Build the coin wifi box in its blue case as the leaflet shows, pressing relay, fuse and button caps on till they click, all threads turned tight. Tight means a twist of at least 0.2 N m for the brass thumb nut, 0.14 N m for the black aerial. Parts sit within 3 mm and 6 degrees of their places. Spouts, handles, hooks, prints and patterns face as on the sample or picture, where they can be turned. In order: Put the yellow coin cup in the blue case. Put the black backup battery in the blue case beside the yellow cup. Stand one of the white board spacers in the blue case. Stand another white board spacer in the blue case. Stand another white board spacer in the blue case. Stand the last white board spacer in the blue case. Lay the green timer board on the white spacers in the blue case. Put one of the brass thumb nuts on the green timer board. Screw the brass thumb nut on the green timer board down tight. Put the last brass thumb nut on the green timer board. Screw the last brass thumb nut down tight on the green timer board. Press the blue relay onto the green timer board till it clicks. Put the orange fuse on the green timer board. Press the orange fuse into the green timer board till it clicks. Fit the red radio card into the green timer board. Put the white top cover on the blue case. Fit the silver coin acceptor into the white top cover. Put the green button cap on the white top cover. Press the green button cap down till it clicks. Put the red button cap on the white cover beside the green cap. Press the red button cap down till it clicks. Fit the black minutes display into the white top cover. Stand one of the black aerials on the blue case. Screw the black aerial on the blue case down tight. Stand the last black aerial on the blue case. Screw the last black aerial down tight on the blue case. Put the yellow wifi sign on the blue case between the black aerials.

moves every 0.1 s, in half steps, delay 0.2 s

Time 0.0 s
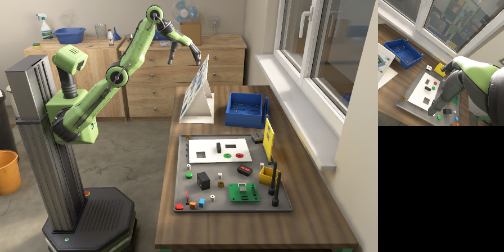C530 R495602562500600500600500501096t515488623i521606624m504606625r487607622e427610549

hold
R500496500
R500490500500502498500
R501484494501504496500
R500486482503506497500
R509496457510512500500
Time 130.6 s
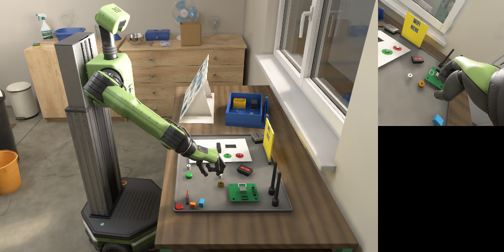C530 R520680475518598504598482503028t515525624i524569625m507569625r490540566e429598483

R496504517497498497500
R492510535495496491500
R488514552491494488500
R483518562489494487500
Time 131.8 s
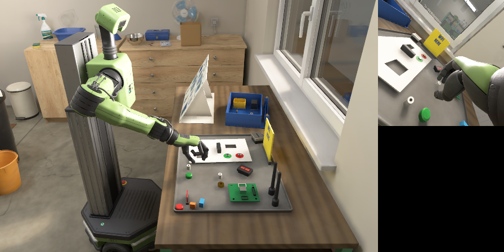C530 R507688508534593488594468514028t515525624i524569625m507569625r490540566e417607478

R470532522502498512500
R483530511504498511500
R493518503503498507500
hold
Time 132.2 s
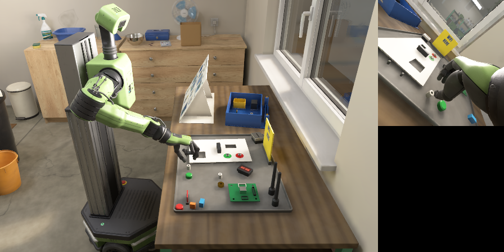C530 R498693515528595488595473515028t515525624i524569625m507569625r490540566e417610477

hold
hold
hold
hold
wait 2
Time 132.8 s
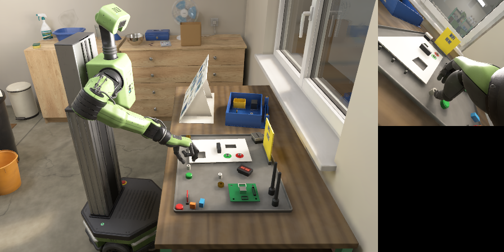C530 R498695516527596489596475515028t515525624i524569625m507569625r490540566e418609478

hold
R500502500501504504500
R502506499503508507500
R502508499504510509500
R502512499504510509500
R499516498505504509500
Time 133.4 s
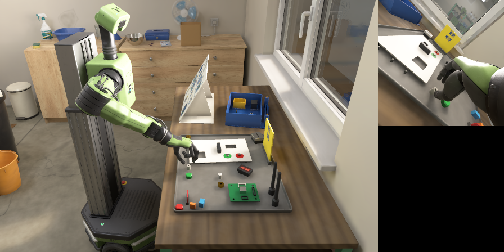C530 R498696515523597489597478511028t515525624i524569625m507569625r490540566e422606479

R501520497505496509500
R501518497505492509500
R502514499505490507500
R500510500502490506500
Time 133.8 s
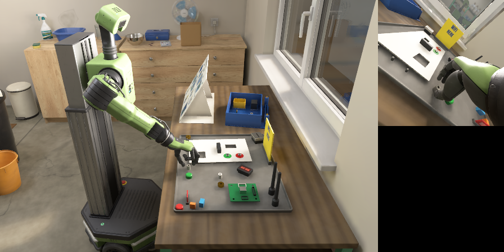C530 R498699515517598492598484510028t515525624i524569625m507569625r490540566e428603481

R500508500502490506500
R500506500503490503500
R500504500503492503500
R502504499503492503500
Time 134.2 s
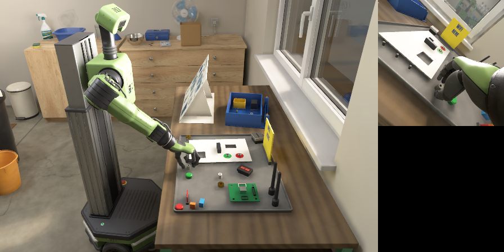C530 R498702515513599496598488517028t515525624i524569625m507569625r490540566e429603482

Rt500504500i500497500m500496500
R500502500501496502500t500505500i500496500m500495500
Ri500496500m500495500
Rt500504500i500496500m500495500
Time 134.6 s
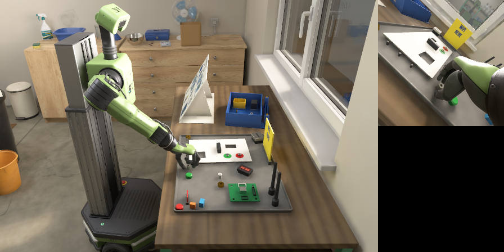C530 R498702515511599498597489521025t515527624i524567625m507567625r490540566e428603481

Rt500504500i500496500m500495500
Ri500496500m500495500
Rt500504500i500496500m500495500
Rt500499500i500496500m500499500
